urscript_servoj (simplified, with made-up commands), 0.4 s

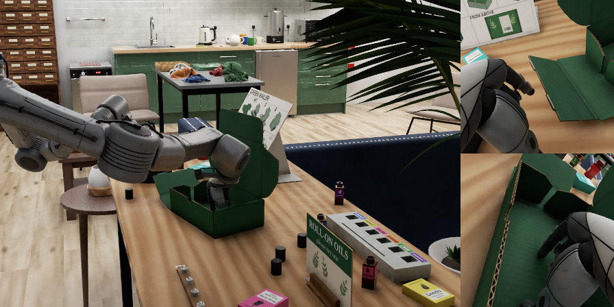R joints 60 35 -66 78 96 -55 -47, 673 -64 15, 1 0 -100, 1 100 0, 42, tips 12 11 131, 16 91 132, 7 47 80, -11 44 71. L joints 12 33 -26 129 19 -91 67, 537 213 70, -2 -32 -95, -95 -28 11, 74, tips 9 11 133, 17 -112 134, 6 -47 80, -11 -44 71. Torso joints 721. Base. Camera 330 -1430 571, 26 93 -26, 96 -27 -1
right: servoj([1.0463, 0.6104, -1.1436, 1.3625, 1.6678, -0.9550, -0.8247])
right: rq_move(152)
right: set_thumb([0.012, 0.011, 0.131])
right: set_index([0.016, 0.091, 0.132])
right: set_middle([0.007, 0.047, 0.080])
right: set_ring([-0.011, 0.044, 0.071])
left: servoj([0.2138, 0.5680, -0.4523, 2.2471, 0.3286, -1.5816, 1.1656])
left: rq_move(74)
left: set_thumb([0.009, 0.011, 0.133])
left: set_index([0.017, -0.112, 0.134])
left: set_middle([0.006, -0.047, 0.080])
left: set_ring([-0.011, -0.044, 0.071])
set_torso([0.721])
set_base([0.000, 0.000, 0.0000])

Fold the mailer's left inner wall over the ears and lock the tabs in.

right: servoj([1.0295, 0.5917, -1.1465, 1.3262, 1.6753, -0.9506, -0.8581])
right: rq_move(154)
right: set_thumb([0.012, 0.011, 0.130])
right: set_index([0.016, 0.090, 0.133])
right: set_ring([-0.011, 0.044, 0.072])
left: servoj([0.1926, 0.4582, -0.5171, 2.1319, 0.2198, -1.4699, 1.2078])
left: set_index([0.017, -0.112, 0.135])
left: set_middle([0.006, -0.047, 0.079])
set_torso([0.720])
set_base([0.000, 0.000, -0.0001])
